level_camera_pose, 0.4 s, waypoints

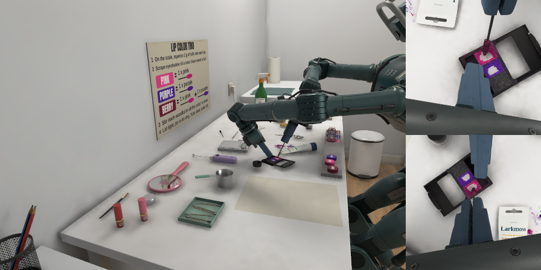R 296 377 1004, -43 89 -13, -27 1 96, 2. L 234 434 1006, 57 82 0, -1 0 -100, 0. Base. Camera 458, -2 32 95, 100 5 0
R574594501457589487473501596002 L558608502557582500499500400000 B500500500

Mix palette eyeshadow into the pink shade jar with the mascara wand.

R572595501457589487473501596000 L558610502557582499499500400000
